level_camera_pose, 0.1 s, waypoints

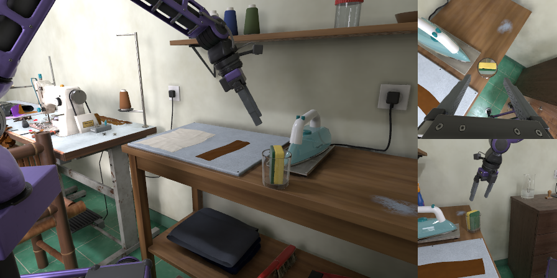R 124 166 723, 47 88 -8, -17 0 -99, 77. Camera 1161, -1 30 95, 100 3 0
R531542431547588492483500401077

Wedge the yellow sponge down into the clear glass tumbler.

R530541431547588492483500402080
